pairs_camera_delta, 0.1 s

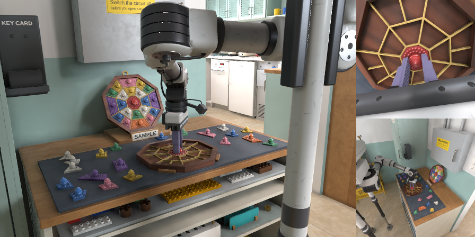R -1 92 972, 2 97 24, -24 24 -94, 25. Base. Camera 365, -3 -97 -24

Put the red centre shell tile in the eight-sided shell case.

position x=+0 y=+0 z=+0 grip=+10
